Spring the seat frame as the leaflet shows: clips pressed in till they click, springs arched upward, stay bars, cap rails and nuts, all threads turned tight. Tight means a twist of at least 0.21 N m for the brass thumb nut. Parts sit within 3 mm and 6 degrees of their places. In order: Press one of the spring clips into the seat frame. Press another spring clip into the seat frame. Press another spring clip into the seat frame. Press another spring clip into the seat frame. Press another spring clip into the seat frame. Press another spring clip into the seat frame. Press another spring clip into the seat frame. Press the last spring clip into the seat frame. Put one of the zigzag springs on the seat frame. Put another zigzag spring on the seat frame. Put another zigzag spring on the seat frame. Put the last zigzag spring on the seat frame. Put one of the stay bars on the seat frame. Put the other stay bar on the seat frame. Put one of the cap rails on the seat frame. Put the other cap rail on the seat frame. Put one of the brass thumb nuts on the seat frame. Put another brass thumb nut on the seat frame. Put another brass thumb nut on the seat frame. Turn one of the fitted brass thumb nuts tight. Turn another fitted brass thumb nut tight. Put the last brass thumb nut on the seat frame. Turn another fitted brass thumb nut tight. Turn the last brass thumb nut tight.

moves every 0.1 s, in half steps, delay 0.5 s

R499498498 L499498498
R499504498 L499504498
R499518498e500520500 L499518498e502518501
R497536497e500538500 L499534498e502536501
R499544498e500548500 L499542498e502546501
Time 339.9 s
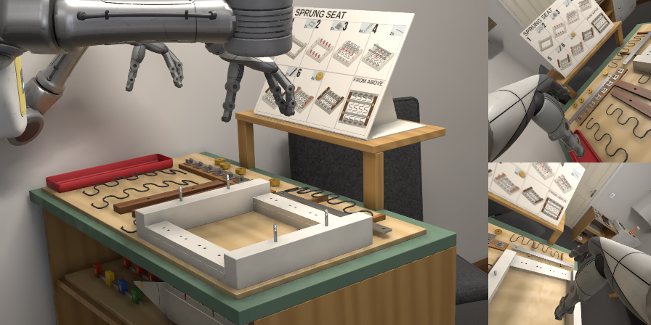C515 R500579638500600500595500531104t509490633i525612635m507613635r489613631e501526546 L438583750500600500405500469104t509510633i525388635m506387635r489387631e356595726

R499540498e500544500 L499540498e504542501
R499532498e500538500 L499530498e505536504
L499514496e505520504
hold
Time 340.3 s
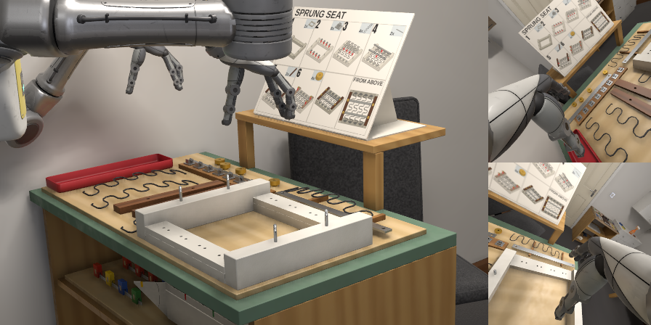C515 R499584638500600500595500531104t509490633i525612635m507613635r489613631e501530546 L438587750500600500405500469104t509510633i525388635m506387635r489387631e356599726

hold
L497498497
hold
R499500498
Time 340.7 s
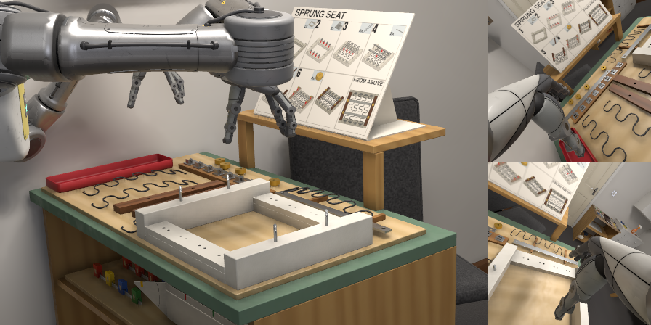C515 R500591638500600500595500531104t509490633i525612635m507613635r489613631e501537546 L438594750500600500405500469104t509510633i525388635m506387635r489387631e356606726

B498493507
B493481521
B489467536
B485455548
B483446556
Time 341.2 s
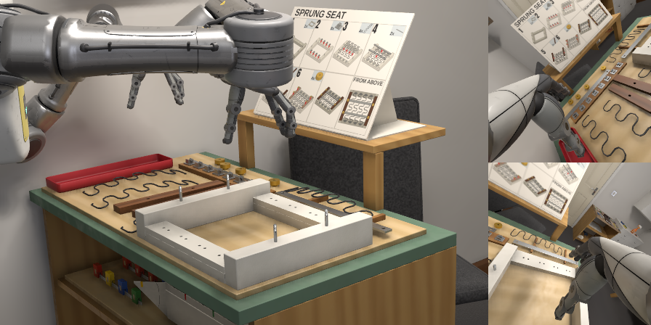C515 R500590638500600500595500531104t509490633i525612635m507613635r489613631e501537546 L438594749500600500405500469104t509510633i525388635m506387635r489387631e356606726

B482443560
B483445559
B485451554
B488460543
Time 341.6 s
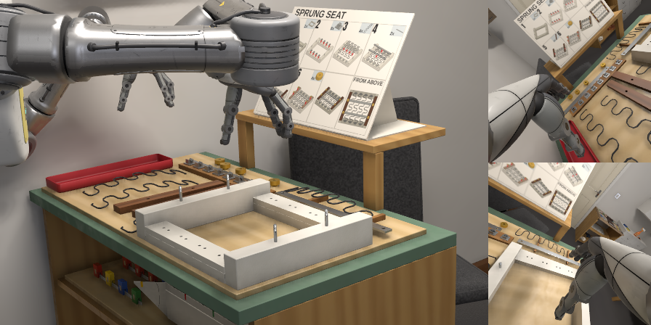C515 R496591638500600499592500538104t509490633i525612635m507613635r489613631e505537546 L426594745500600499408500462104t509510633i525388635m506387635r489387631e344606712

B491473529
B496488514
hold
hold
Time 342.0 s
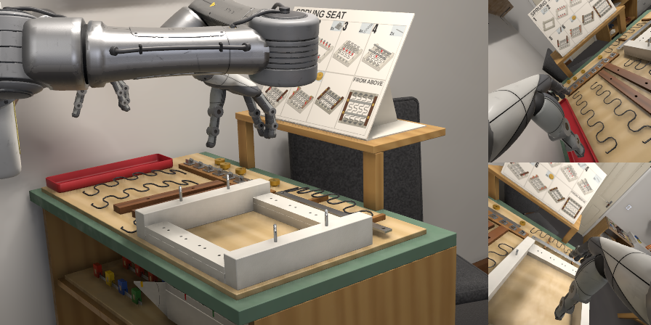C515 R489590634500600500585500553104t509490633i525612635m507613635r489613631e513537547 L401593728500600500415500447104t509510633i525388635m506387635r489387631e326606683

hold
hold
hold
hold
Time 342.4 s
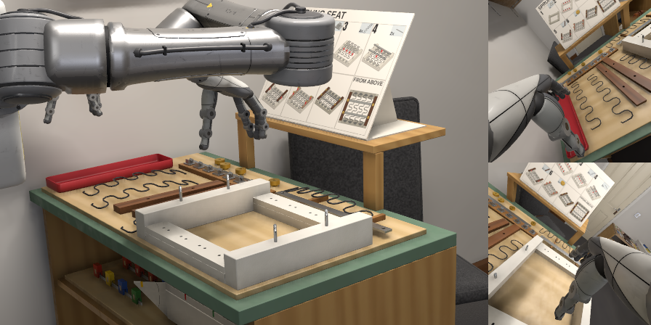C515 R486590633500600500580500559104t509490633i525612635m507613635r489613631e516537548 L392593720500600500420500441104t509510633i525388635m506387635r489387631e322606673

hold
hold
hold
hold
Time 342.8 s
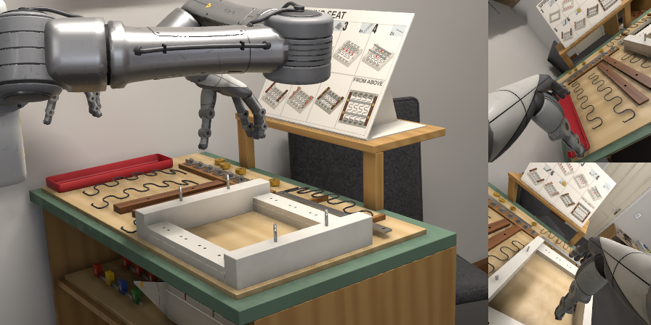C515 R485590634500600500581500559104t509490633i525612635m507613635r489613631e516537548 L392594721500600500419500441104t509510633i525388635m506387635r489387631e321606673

Lm500501500
Li498500500m499513501r500507501
Li495500500m499546486r499535497
Li493500500m499557464r500565471
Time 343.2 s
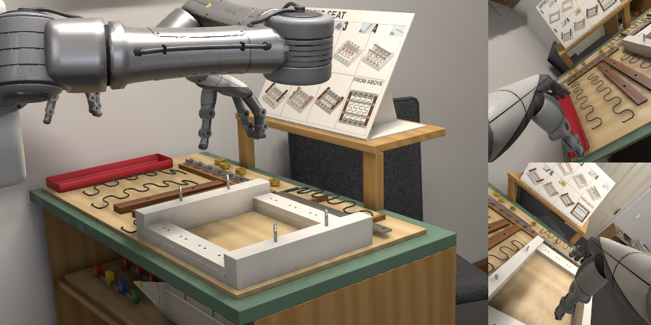C515 R486591634500600500581500559104t509490633i525612635m507613635r489613631e516537548 L392594721500600500419500441104t509510633i525388635m506387635r489387631e322606673

Li494500500m501548451r500558448
Li496500500m501522463r503532446
Lm501506483r501507467
Lm501502492
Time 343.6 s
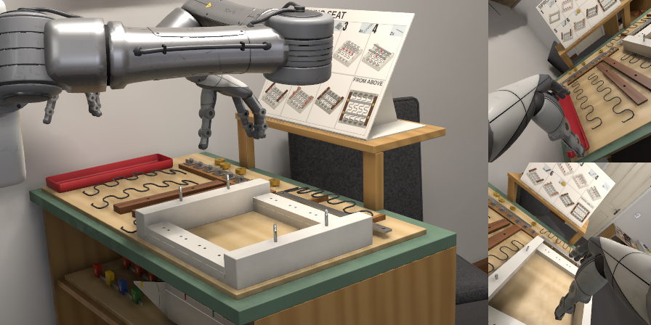C515 R486590634500600500581500559104t509490633i525612635m507613635r489613631e516537548 L392594721500600500419500441103t509510633i524387635m506395636r489391632e322606673

Lm500500495
Lm500500496
Rr500493501
Rr499465497
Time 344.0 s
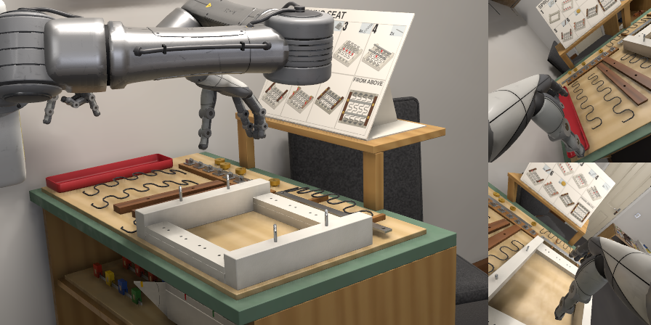C515 R486591634500600500581500559104t509490633i525612635m507613635r489613631e516537548 L392594721500600500419500441074t509510633i517388634m506453587r489456578e322606673

Ri501500500r500435471
Rr500442448
Rr503468446
Rr501493467
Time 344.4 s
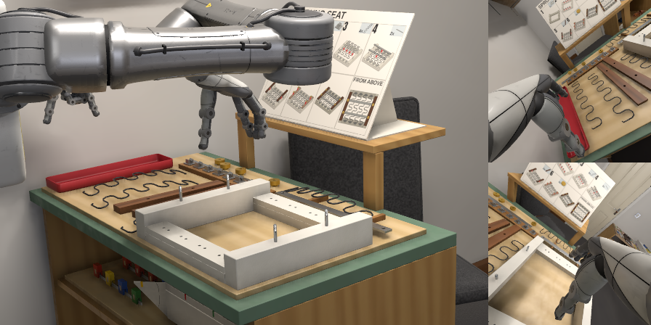C515 R486591634500600500581500559104t509490633i525612635m507613635r489613631e516537548 L392594721500600500419500441073t509510633i516390635m507453581r489457572e322606673

hold
hold
R508494479r500500499 L522500494t501495501i500503501e499490510
R520490458 L548506491t501492501i500506501e496478522
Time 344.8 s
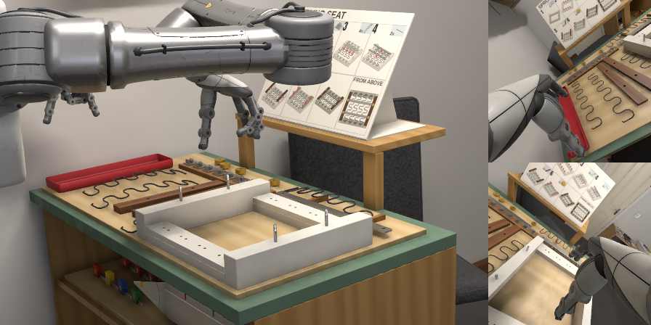C515 R486591634500600500581500559104t509490633i526612635m507613635r489545593e516537548 L392594721500600500419500441073t509510633i516390635m507453581r489457572e322606673

R533488433 L577514486502500499500t502489500i500509500e498470531
R542490416 L594522483t502489500i500510500e525484528
R549490408 L603526481t502490500i500509499
R549494406 L607530482t502491500i500510500
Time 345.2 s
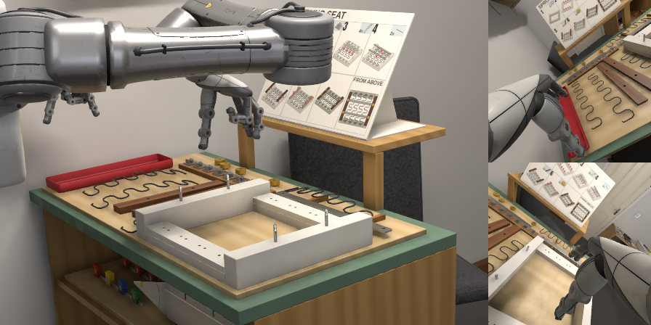C515 R486590634500600500580500559104t509490633i526612635m507613635r489543572e516537546 L392594721500600500420500441073t509510633i516390635m507453581r489457572e321605674

R547494407 L607532482t502490500i500510500
R547494407 L605532482t502489500i500511500
R547492407 L605530482501500496500t502489500i500511500
R547494407 L605530482t502491500i500511500
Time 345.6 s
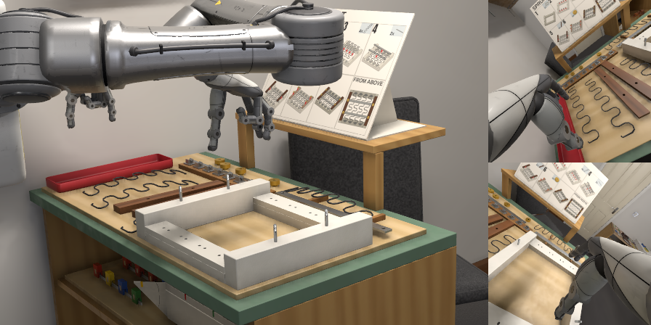C515 R493588620500600500580500559104t509490633i526612635m507613635r489543572e519534527 L409598718500600500419500441054t511497634i516401636m507453581r489457572e326602679

R545494405 L604530484t501492500i499511500
R547494407500502500500 L604532484t501493500i500505500
R546494409 L604532484503500497500t501493500i500505500
R546496409 L606532484t500497499i501508498m500500499r500500499
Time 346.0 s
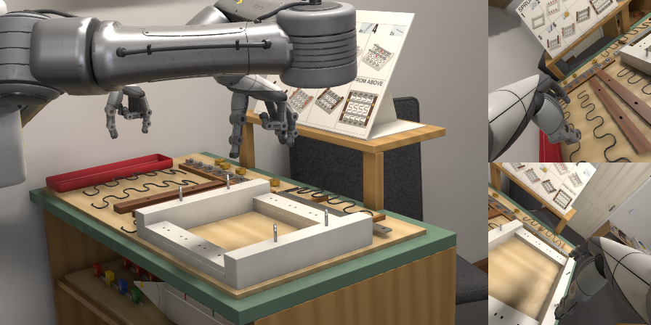C515 R504587601500600500580500559104t509490633i526612635m507613635r489543572e518530502 L431605715500600500419500441035t513485634i517414635m507453581r489457572e343605681

R547496407 L604532484t501480494i503526492m500500497r500500497
R546496409 L604532484t500500501i500501500m500501500r501500500
R546498409 L604532484t500497500i500501500m500500501
R543502414 L604532484503502497500t498508503i498486504
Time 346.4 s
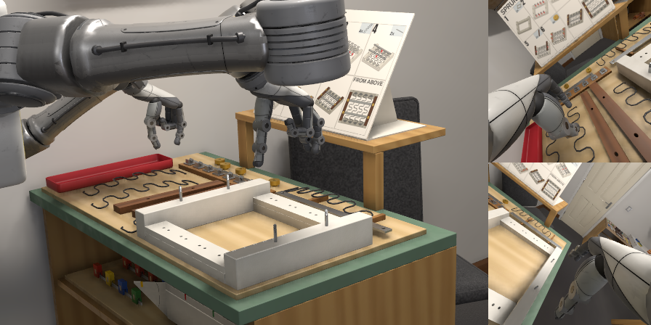C515 R514586581500600500581500559104t509490633i526612635m507613635r489543572e510524478 L453612712501600500419500441020t514475634i516424636m507453580r489457572e360606679

R534506431 L602534485
R522510450 L597538486
R511508476 L577536491r499500500
R502502492 L554530492501500496500
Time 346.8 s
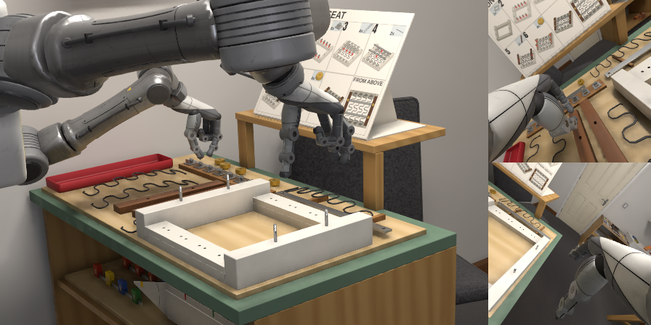C515 R524586562500600500581500559104t509490633i526612635m507613635r489543572e496516460 L475619709501600501419501441004t516465633i518438633m507453579r489457570e378605676

L526516497
L507504498
hold
hold
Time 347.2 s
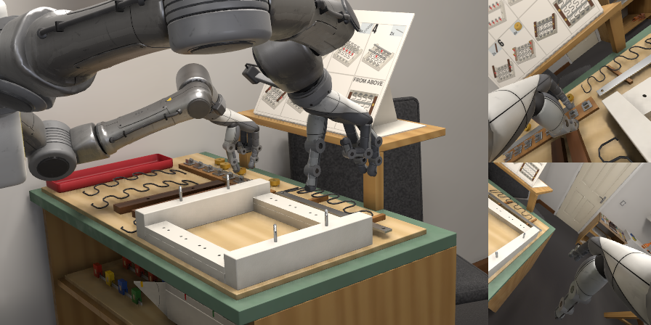C515 R531588549500600500581500559104t509490633i526612635m507613635r489543572e489512453 L496627706501600501419502442014t515471634i516428635m507453580r490457572e394601671

hold
hold
R495496503
L496498501
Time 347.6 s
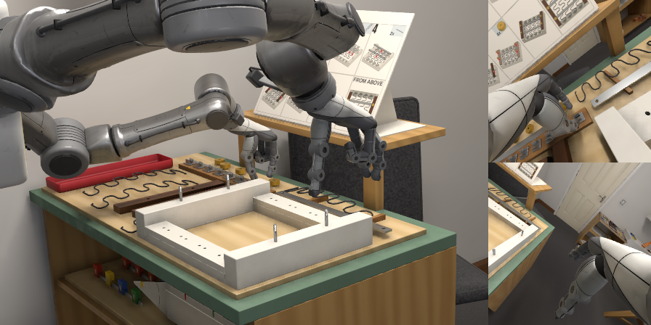C515 R531588548500600500581500559104t509490633i526612635m507613635r489543572e489511453 L502630706502600502419503441014t515471634i516428635m507453580r489457571e396601669

hold
hold
hold
L498510501
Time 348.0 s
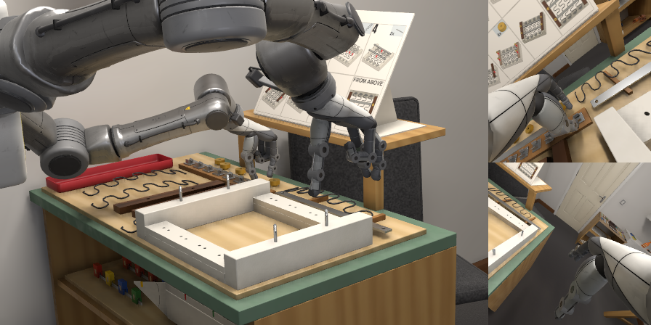C515 R531588548500600500581500559104t509490633i526612635m507613635r489543572e489511453 L502631705503600502419503442014t515471634i516428635m507453580r489457571e396601669

L498520501
L496526501
L496524501
L498516501
L498506501
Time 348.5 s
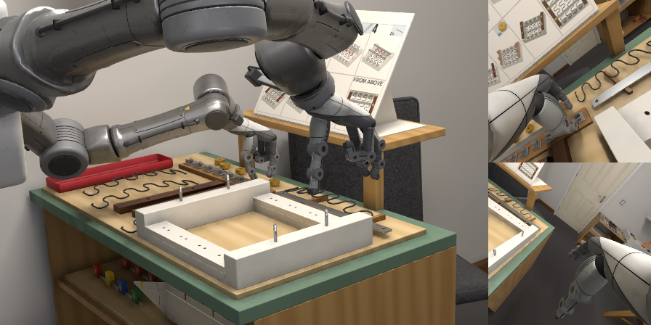C515 R531588549500600500581500559104t509490633i526612635m507613635r489543572e489511453 L502631706503600502419503441014t515471634i516428635m507453580r489457571e396601669

hold
Lt501497500i500501500
Lt501494500i500505500
hold
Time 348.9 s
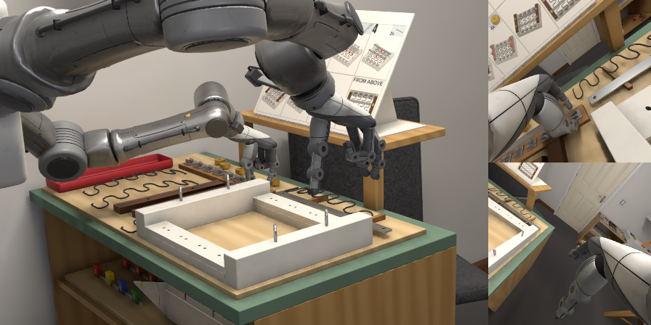C515 R531588549500600500581500559104t509490633i526612635m507613635r489543572e489512453 L501636706503600502419503442014t515471634i516428635m507453580r489457571e395603668

Lt501495500i500505500
Lt501495500i501505500
Li501505500
Lt500499500i500501500
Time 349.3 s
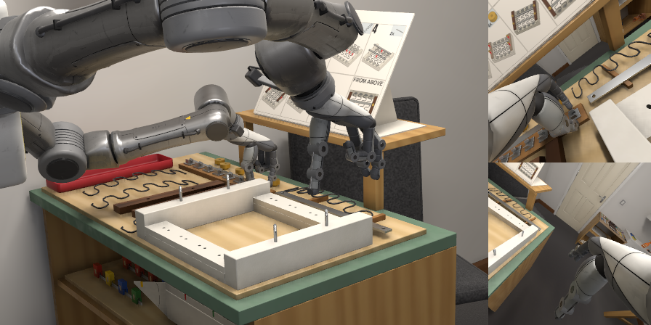C515 R531588549500600500581500559104t509490633i526612635m507613635r489543572e489511453 L501637706503600502419503442013t515470634i516429635m507453580r489457571e395603668

Lt500496498i500505498m500500499r500500499
Lt501491497i501509497m500500497r500500497
Lt501490497m500500496
Lt501489497i502510497r500500497
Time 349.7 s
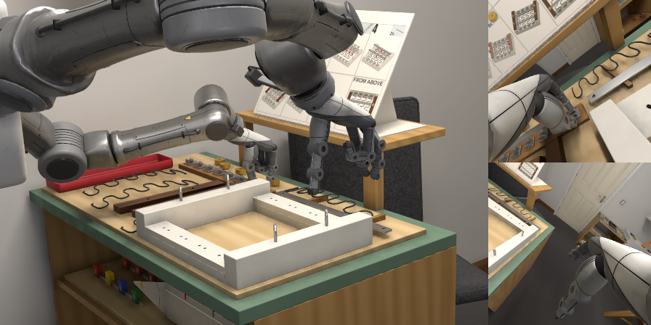C515 R531588549500600500581500559104t509490633i526612635m507613635r489543572e489511453 L501636706503600502419503441004t516464635i517434636m507453580r489457571e395603668

Lt501488497i502510497m500500497r500500497
Lt501489497m500500497r500500497
Lt501489497i501511497m500500497r500499497
Lt501489496m500500497r500499497
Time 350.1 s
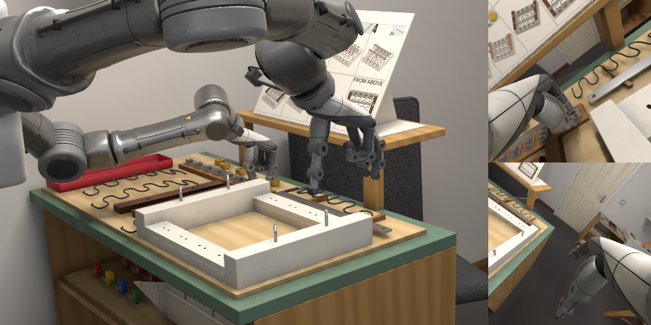C515 R531588549500600500581500559104t509490633i526612635m507613635r489543572e489512453 L501637706503600502419503441002t516463634i517436635m507453578r489457569e395603668

L498494499t501489496i501511496m500500497r500499497
L498474499500498500500
L497452495t501489497m500500497r500499497
L501430475
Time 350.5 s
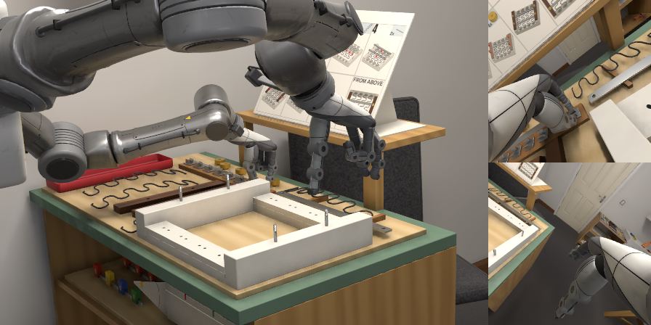C515 R531588549500600500581500559104t509490633i526612635m507613635r489543572e489512453 L501636706503600502419503441002t516462634i517436635m507453574r489457566e395603668

L506424450500498500500t501489497m500500497r500499498
L513438423
L515464400500498500500t501488497m500499498r500498499
L516490390t501488497
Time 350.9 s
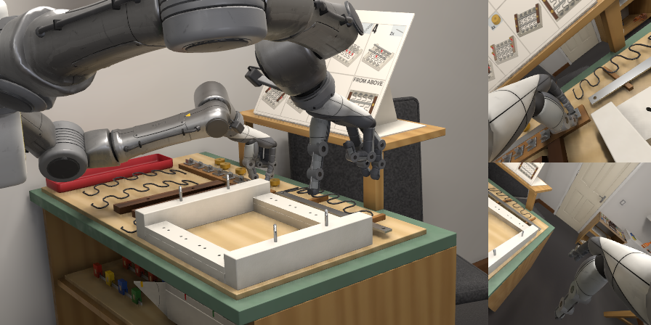C515 R531588549500600500581500559104t509490633i526612635m507613635r489543572e489511453 L501632706503600502420503441002t516462634i517436635m507452571r489455562e396602669

L515508394499498502500t501489497r500499500e519510468
L512524420t501489496e509502490
L505530452e502502494
L500522479t501489496
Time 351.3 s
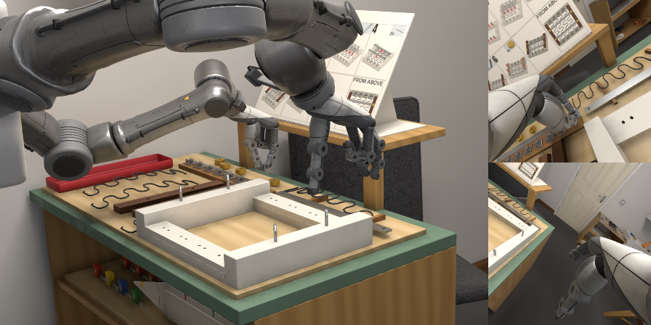C515 R531588549500600500581500559104t509490633i526612635m507613635r489543572e489511453 L504620691503600502420504440002t516463634i517436635m507452568r489454560e400602664

R496498501 L500508494t501489497
L498500499t501489497
Lt501489497
Lt501489497
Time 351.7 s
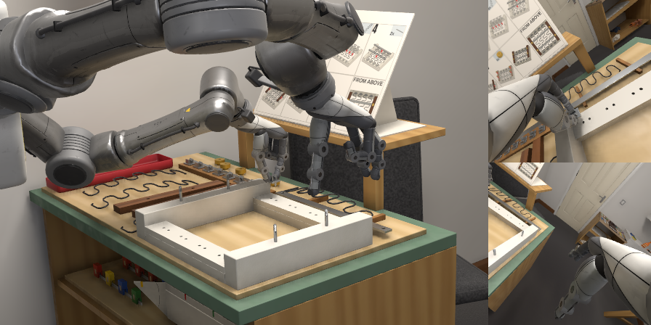C515 R531588549500600500581500559104t509490633i526612635m507613635r489543572e489512453 L507624674502600503421503439003t516462634i517436635m507451568r489453560e402604660

Lt501489497
L498504501t501489497
L498514501t501489496
L498522501t501489496
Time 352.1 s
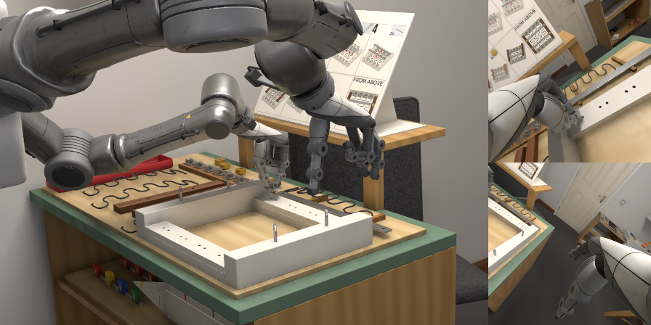C515 R531588549500600500581500559104t509490633i526612635m507613635r489543572e489512453 L507625672502600502421503439003t516462634i517436635m507451568r489453560e402605659

L498524501t501489496
L498518501t501489497
L496508499t501489497
Lt501488497i502509497
Lt501488496
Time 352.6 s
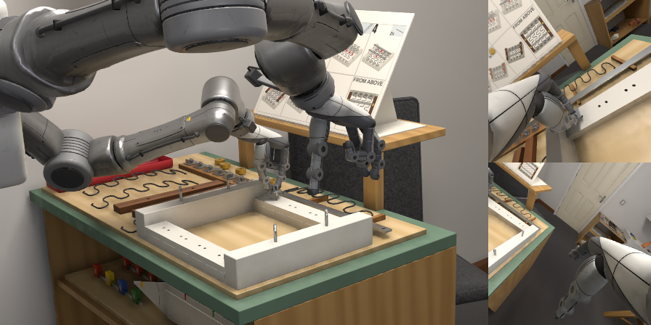C515 R531588549500600500581500559104t509490633i526612635m507613635r489543572e489512453 L507628673502600502421503439003t516462634i517436635m507451568r489453560e401605659

Lt501488496
L498502501t502480493i503517494m500500501r500501501
L498510501t503471488i504527488
L498516499t503470487i504528487
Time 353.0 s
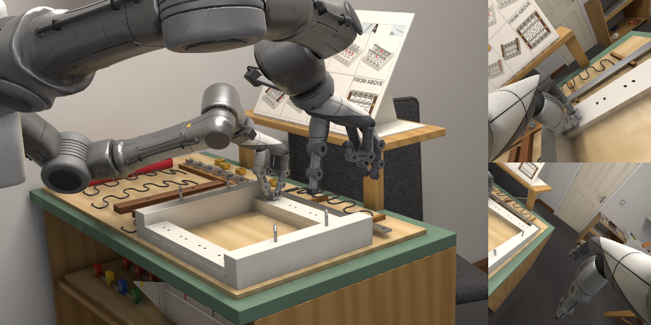C515 R531588549500600500581500559104t509490633i526612635m507613635r489543572e489512453 L507631673502600502421503439003t516463634i517436635m507451568r489453560e401606658

L498524499t504470487e496498507
L498530499500500500500t504470487m500500499r500499499e495498511
L498534501t503470487i504528487
L499534502t503471487
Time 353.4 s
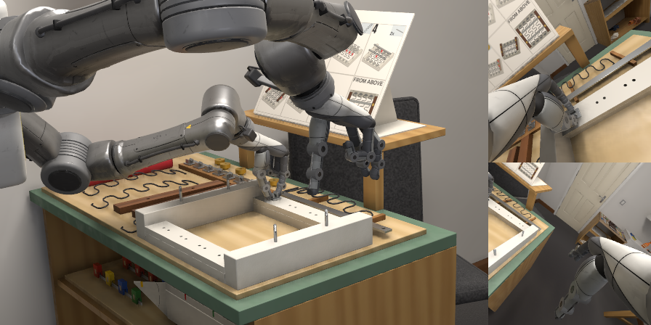C515 R531588549500600500581500559104t509490633i526612635m507613635r489543572e489512453 L507631673502600502421503439002t516462634i519437635m507451568r489454561e400606658

L499534502t503471487
L498528501t503471487
L496516501t503470487
L496506501t503470487
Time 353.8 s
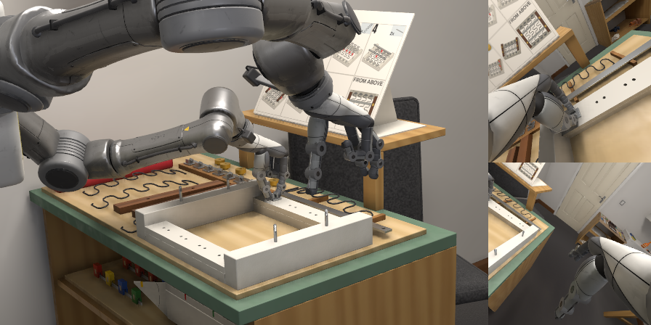C515 R530588548500600500581500559104t509490633i526612635m507613635r489543572e489512453 L507632673504600503421505439001t517461634i518437635m507451568r489453560e400605660

L496498501t503470487
L496494501t504470487
L496494501t504470487
L496494501t504470487
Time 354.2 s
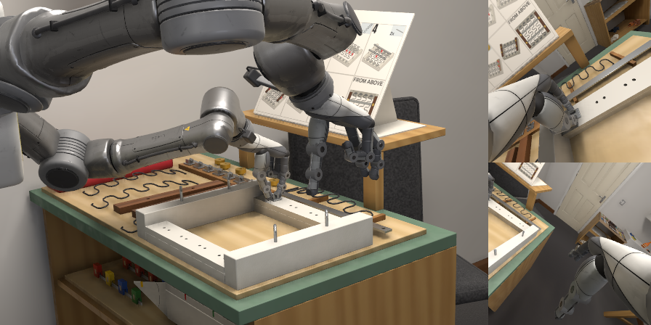C515 R531588548500600500581500559104t509490633i526612635m507613635r489543572e490512453 L507632673503600503421504439002t516462634i518438635m507451567r489453560e400605660

Lt504470487
Lt503470487
Lt503470487
L496496501t503470487
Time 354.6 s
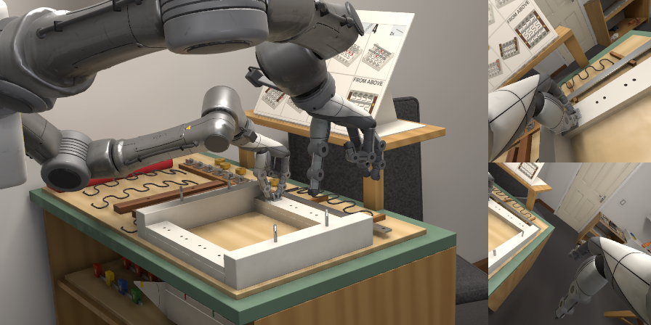C515 R531588549500600500581500559104t509490633i526612635m507613635r489543572e489512453 L507632673503600502421503439002t516462634i518438635m507451567r489453560e400605660

L496498501t501484495i502515495
Lt500501500i500501500
Li500499500
Lt500501500
Li500500499
Lt500501500i500500499
Lt499505500i499496500m500500501r500500501
Lt499508500i499492500m500500502r500502505
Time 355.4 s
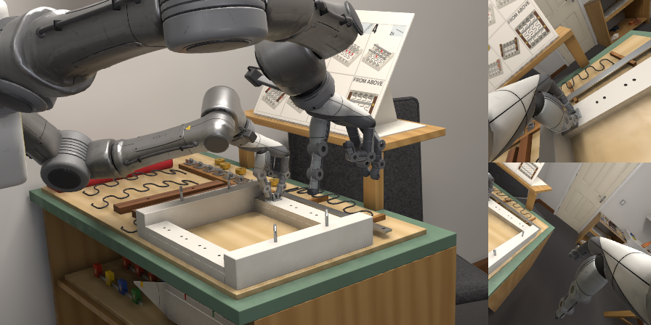C515 R531588549500600500581500559104t509490633i526612635m507613635r489543572e489512453 L507631673503600503421504439004t516463634i517436636m507451567r489453560e400605660

Lt499506500m500501508r500501505
Li499497500m500501505r500501506
Lm500501508r500501506
Lm500500506
L498488501r500502504
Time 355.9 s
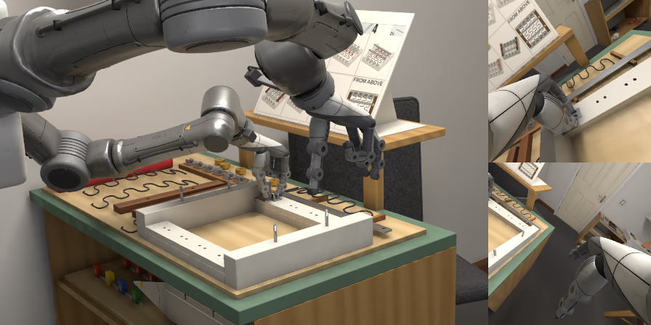C515 R531588549500600500581500559104t509490633i526612635m507613635r489543572e489512453 L507632673503600502421504439009t516467634i517433635m507451568r489453561e400605660

L498468501
L492452521m499500502
L482450551500502500500t500499500
L473464580
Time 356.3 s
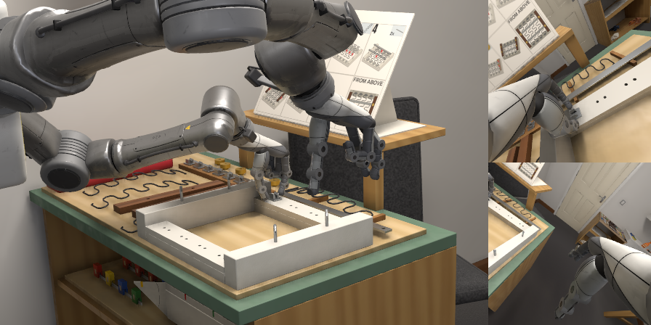C515 R531588549500600500581500559104t509490633i526612635m507613635r489543572e489512453 L507631673503600502421504439015t515471634i516427635m507453576r489455569e400605660

L470482593
L468498599e471480546
L468508599500502500500
L469514597
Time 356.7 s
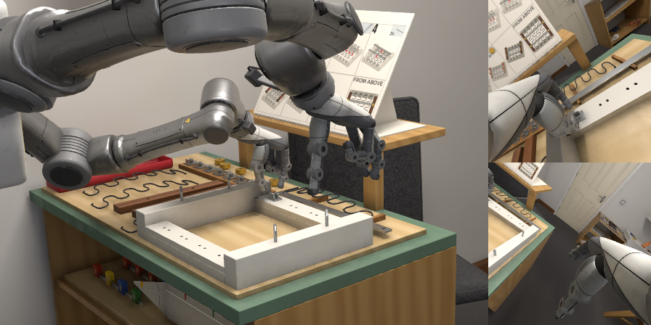C515 R531588548500600500581500559104t509490633i526612635m507613635r489543572e489512453 L506625676503600503421504439015t515472634i516428635m507453580r489457571e400603664

L469522595
L473528580
L481534553
L490528528
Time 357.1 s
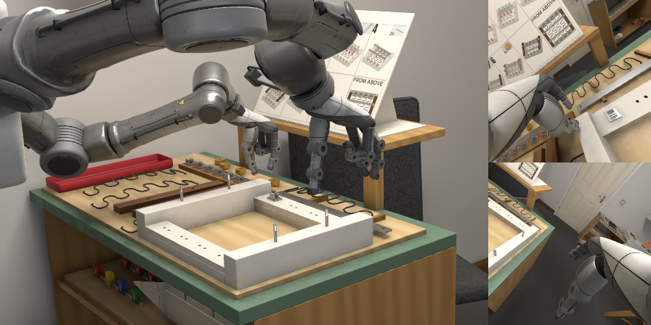C515 R531588549500600500581500559104t509490633i526612635m507613635r489543572e489511453 L501622695502600502420503440014t515471634i516428635m506453580r489457571e394599673

L495514511501502498500
hold
hold
hold
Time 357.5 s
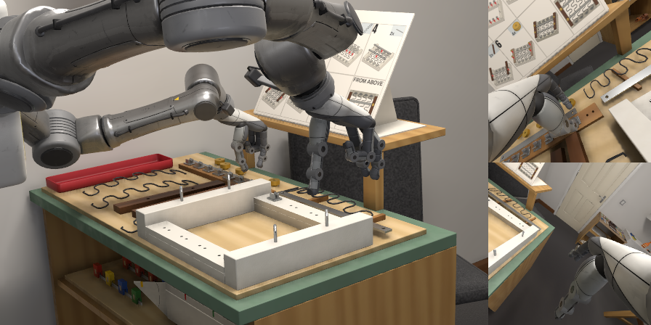C515 R531588549500600500581500559104t509490633i526612635m507613635r489543572e489511453 L495628713502600502420503441014t515471634i516428635m506453580r489457571e389597678

hold
L498510499
L499520498
L497526497
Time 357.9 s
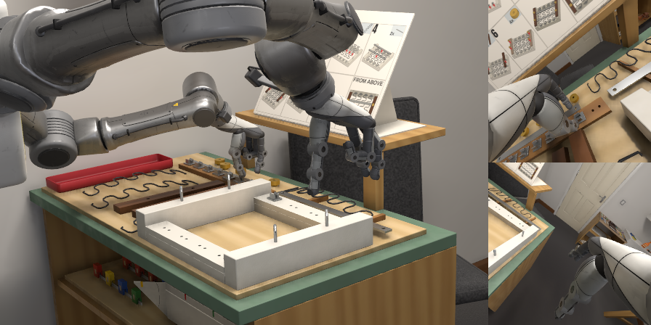C515 R531588549500600500581500559104t509490633i526612635m507613635r489543572e489511453 L495631715503600502419503441014t515471634i516428635m506453580r489457571e388598678

L499524498
L498516499
hold
hold
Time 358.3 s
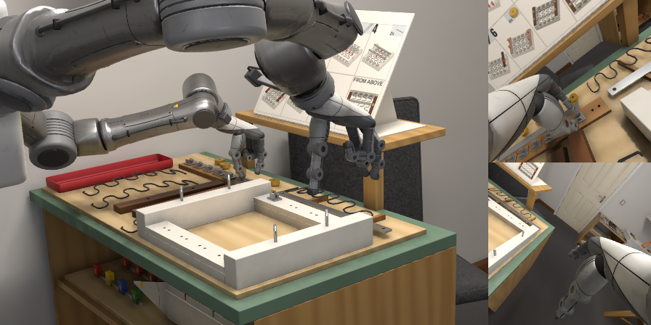C515 R531588549500600500581500559104t509490633i526612635m507613635r489543572e489511453 L495633715503600502419503441014t515471634i516428635m506453580r489457571e388599677

Li500501500
Lt500497500i500504500
hold
Lt500496500i500505500
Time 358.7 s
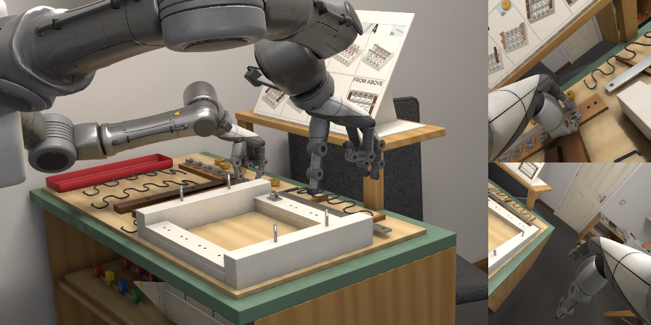C515 R531588548500600500581500559104t509490633i526612635m507613635r489543572e489511453 L495636715503600502419503441014t515470634i516428635m506453580r489457571e388599676

Lt501496500i501505500
Lt501496500i501505500
Lt500497500i500505500
Lt500501500i500505500
Lt500499499i500502499
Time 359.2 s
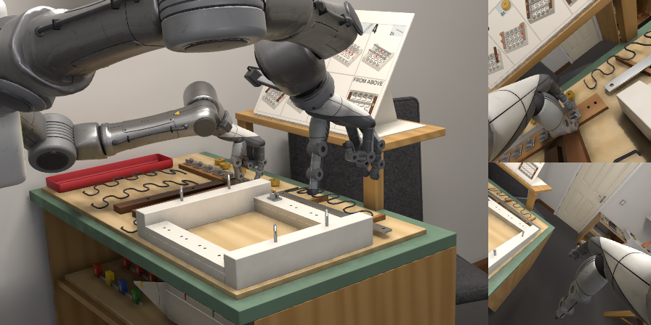C515 R531588549500600500581500559104t509490633i526612635m507613635r489543572e489512453 L495636715503600502419503441011t515469634i516431635m506453580r489457571e388599676

Lt500495499i501506498m500500498r500499499
Lt500492498i501508497m500500496r500500497
Lt500491498i501509497
Lt501490498i502510497m500500497r500500497
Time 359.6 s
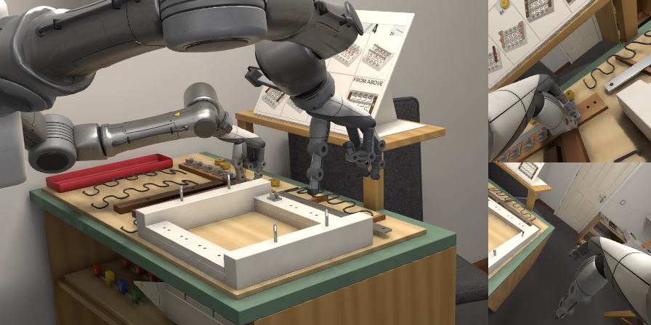C515 R531588549500600500581500559104t509490633i526612635m507613635r489543572e489511453 L495636715503600502419503441005t516466634i517436636m506453581r489457571e388600676

Lt501490497m500500497r500500497
Lt501490497i502511496m500500497r500500497
L496496499t500490497m500500497r500499497
L496480499t500491497m500500497r500499497
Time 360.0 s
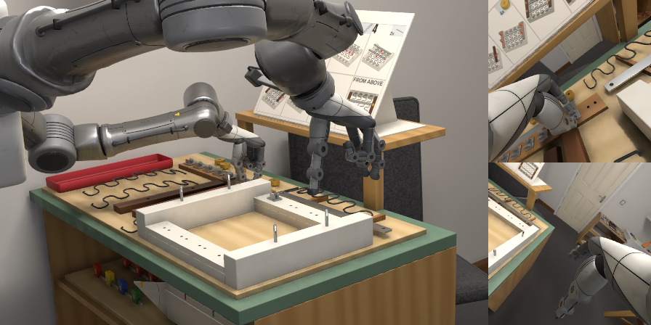C515 R531588549500600500581500559104t509490633i526612635m507613635r489543572e489511453 L495636715503600502419503441003t516464634i517437635m506453577r489457569e388600676

L499460498t500491497m500500497r500499497
L505440481500498500500t500491497m500500497r500499497
L513432460t501490498m500500497
L524442436t501490497m500500497r500499498e531490492
